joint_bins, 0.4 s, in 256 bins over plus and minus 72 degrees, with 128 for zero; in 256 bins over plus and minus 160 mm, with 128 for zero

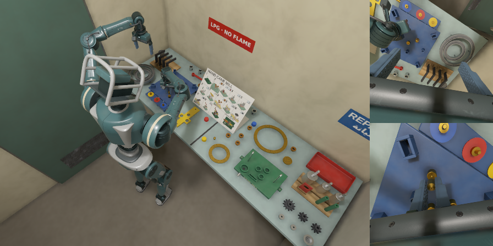R joints 85 -8 -106 51 -84 75 -150, 521 71 941, 0 0 -100, -47 88 0, 15. L joints 135 32 -119 74 -54 98 -145, 503 221 1285, 0 0 -100, 0 100 0, 110. Torso joints 480. Base. Camera -346 -629 2153, 47 30 -83, 52 -85 -2

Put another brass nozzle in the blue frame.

127 127 128 127 128 127 127 23 128 128 128 128 128 128 128 255 128 128 128 128
